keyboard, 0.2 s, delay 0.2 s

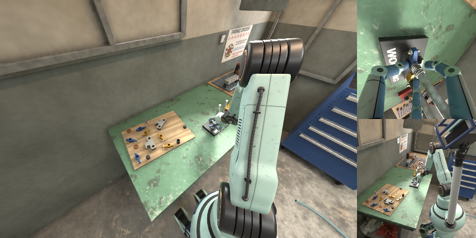R 259 629 562, -11 82 56, -18 -57 80, 40, tips 0 -28 147, 24 14 147, -24 14 146. Base. Head -37 47. Camera 709, 0 73 69, 100 0 0

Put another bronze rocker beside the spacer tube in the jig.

> d2 r42 s14 x1
